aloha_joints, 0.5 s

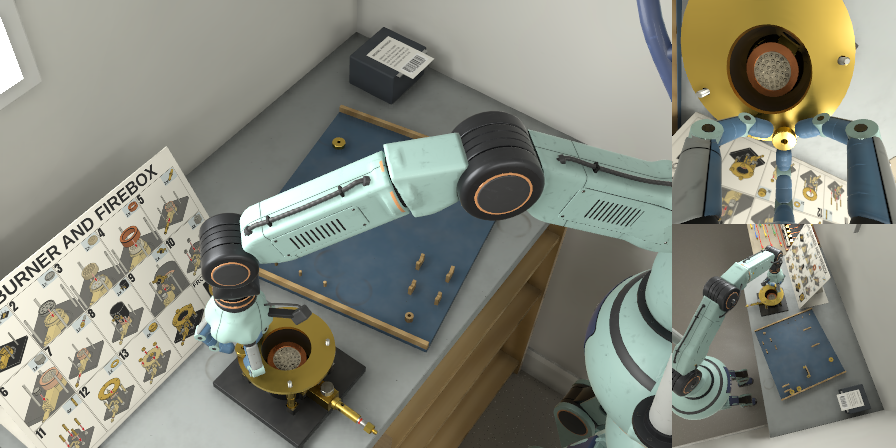R joints -44 55 56 -4 65 -47, 469 465 97, 0 0 -100, -5 100 0, 27, tips 0 -22 132, 19 11 132, -19 11 133. Torso joints 308. Base. Camera -48 901 1229, 39 -49 -78, -79 -61 0
[-0.775, 0.953, 0.985, -0.073, 1.131, -0.816, 0.19, 0.000, -0.022, 0.132, 0.019, 0.011, 0.132, -0.019, 0.011, 0.133, 0.308, 0.000, 0.000, 0.000]

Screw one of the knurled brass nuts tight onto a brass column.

[-0.776, 0.955, 0.980, -0.077, 1.135, -1.995, 0.19, 0.000, -0.021, 0.132, 0.018, 0.010, 0.132, -0.018, 0.010, 0.132, 0.308, 0.000, 0.000, 0.000]
